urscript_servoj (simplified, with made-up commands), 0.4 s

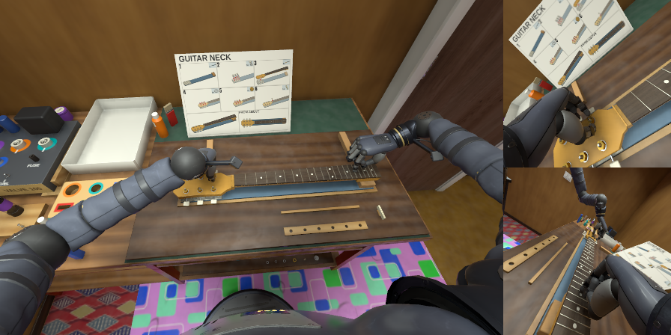R joints 43 61 -54 59 132 -86 -101, 469 -395 931, -7 34 -94, 9 94 33, 0, tips 21 44 80, 19 40 120, 6 43 75, -10 40 66, -22 39 60. L joints 45 27 -67 106 20 -79 61, 523 51 922, 0 -1 -100, -99 13 0, 9, tips 15 -30 124, 15 -65 125, 6 -44 71, -10 -40 63, -22 -39 57. Torso joints 789. Base. Head -9 54. Camera 121 -10 1492, 58 -9 -81, -16 -99 0
right: servoj([0.7489, 1.0664, -0.9461, 1.0304, 2.2959, -1.5083, -1.7691])
right: rq_move(255)
right: set_thumb([0.021, 0.044, 0.080])
right: set_index([0.019, 0.040, 0.120])
right: set_middle([0.006, 0.043, 0.075])
right: set_ring([-0.010, 0.040, 0.066])
right: set_little([-0.022, 0.039, 0.060])
left: servoj([0.7906, 0.4725, -1.1733, 1.8425, 0.3571, -1.3855, 1.0581])
left: rq_move(231)
left: set_thumb([0.015, -0.030, 0.124])
left: set_index([0.015, -0.065, 0.125])
left: set_middle([0.006, -0.044, 0.071])
left: set_ring([-0.010, -0.040, 0.063])
left: set_little([-0.022, -0.039, 0.057])
set_torso([0.789])
set_base([0.000, 0.000, 0.0000])
set_head([-0.1572, 0.9433])

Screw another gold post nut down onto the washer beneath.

right: servoj([0.7476, 1.0619, -0.9482, 1.0217, 2.2932, -1.5091, -1.7731])
right: rq_move(254)
right: set_index([0.019, 0.038, 0.120])
right: set_little([-0.023, 0.038, 0.061])
left: servoj([0.7593, 0.2474, -1.1366, 1.7080, 0.1370, -1.8406, 1.5464])
left: rq_move(248)
left: set_thumb([0.015, -0.034, 0.124])
left: set_index([0.015, -0.058, 0.126])
left: set_middle([0.006, -0.044, 0.074])
left: set_ring([-0.010, -0.040, 0.066])
left: set_little([-0.021, -0.039, 0.060])
set_base([0.000, 0.000, -0.0003])
